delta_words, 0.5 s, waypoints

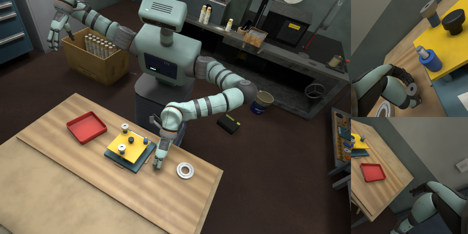R -378 475 757, 0 100 0, -36 0 -93, 81, tips 13 -10 103, 18 89 104, 3 90 105. L 46 710 394, 0 100 0, 19 0 98, 33, tips 13 -17 104, 21 -62 105, 6 -62 105. Base. Camera 740, 12 74 66, 99 -16 0

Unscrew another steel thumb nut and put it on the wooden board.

R right 0 tipaway 0 L left 5 up 38 away 3 cw 9 open 2t500501500i500499500m500499500 B500500500
